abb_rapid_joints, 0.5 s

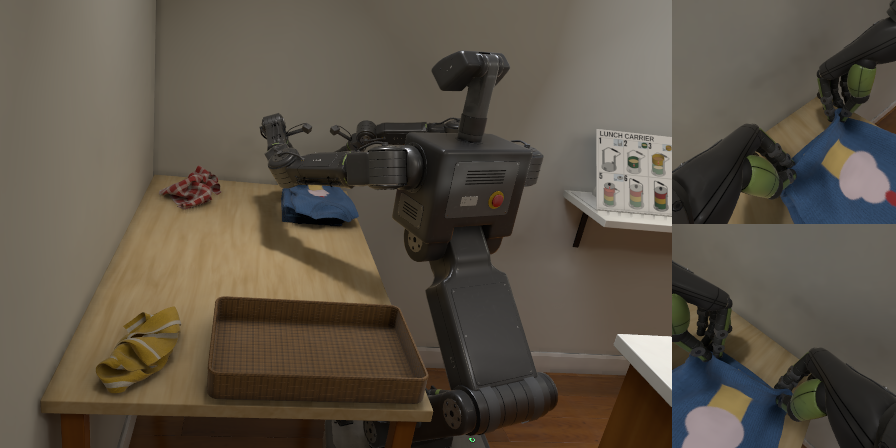R joints 90 7 -99 67 -114 58 -99, 617 66 84, -6 28 -96, 99 -10 -9, 1, tips 11 40 124, 20 54 127, 4 59 126, -12 49 120, -27 50 109. L joints 69 28 -50 53 79 -73 -11, 640 195 85, -22 -20 -96, -86 51 9, 0, tips 18 -38 124, 22 -52 126, 5 -48 125, -13 -47 121, -28 -49 109. Torso joints 343. Base. Camera -1130 977 722, 81 -45 -38, -43 -89 13
T_ROB_R: MoveAbsJ [90.0,6.5,-98.7,66.6,-114.0,57.9,-98.6], vmax, fine, tool0;
T_ROB_R: g_MoveTo 1.4;
T_ROB_R: Set_thumb [11.3,40.2,123.7];
T_ROB_R: Set_index [20.5,54.3,126.6];
T_ROB_R: Set_middle [4.3,58.9,125.9];
T_ROB_R: Set_ring [-11.7,49.0,120.3];
T_ROB_R: Set_little [-27.1,49.8,109.3];
T_ROB_L: MoveAbsJ [69.4,28.5,-49.8,53.2,79.3,-73.4,-10.8], vmax, fine, tool0;
T_ROB_L: g_MoveTo 0.0;
T_ROB_L: Set_thumb [18.1,-38.1,123.9];
T_ROB_L: Set_index [22.4,-51.6,126.1];
T_ROB_L: Set_middle [5.4,-47.6,124.6];
T_ROB_L: Set_ring [-12.9,-47.2,121.1];
T_ROB_L: Set_little [-28.0,-49.1,109.1];
Set_torso [342.8];
Set_base [0.0,0.0,0.0];

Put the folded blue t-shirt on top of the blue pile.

T_ROB_R: MoveAbsJ [88.5,5.8,-98.1,62.7,-112.1,56.3,-102.3], vmax, fine, tool0;
T_ROB_R: g_MoveTo 0.0;
T_ROB_R: Set_thumb [19.3,69.6,109.0];
T_ROB_R: Set_index [19.4,33.4,117.7];
T_ROB_R: Set_middle [4.3,49.4,121.3];
T_ROB_R: Set_ring [-11.5,48.1,119.9];
T_ROB_R: Set_little [-27.0,49.8,109.3];
T_ROB_L: MoveAbsJ [70.4,26.8,-50.3,49.3,79.3,-74.3,-12.7], vmax, fine, tool0;
T_ROB_L: Set_thumb [19.2,-67.1,110.1];
T_ROB_L: Set_index [18.4,-29.9,115.8];
T_ROB_L: Set_middle [5.1,-41.3,121.0];
T_ROB_L: Set_ring [-12.7,-47.6,122.0];
T_ROB_L: Set_little [-27.9,-49.0,109.1];
